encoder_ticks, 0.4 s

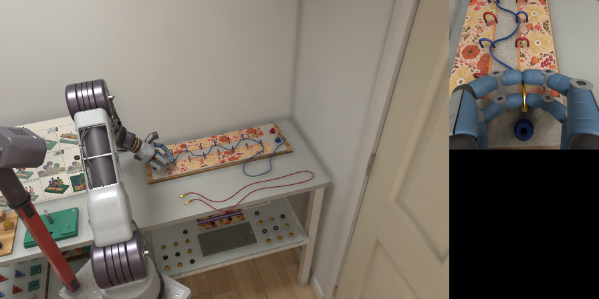R joints -45 43 106 118 -53 48, 804 263 44, 50 -50 -70, -70 -72 1, 0, tips 18 -9 130, 18 6 129, -18 9 131, -18 -10 132. Torso joints 376. Camera -12 -548 1082, 62 41 -66, 51 -86 -5
1531,2533,3255,3385,1442,2600,0,18,-9,130,18,6,129,-18,9,131,-18,-10,132,376

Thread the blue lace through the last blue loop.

1524,2541,3251,3387,1441,2607,16,18,-16,130,18,16,130,-18,16,130,-18,-16,130,376
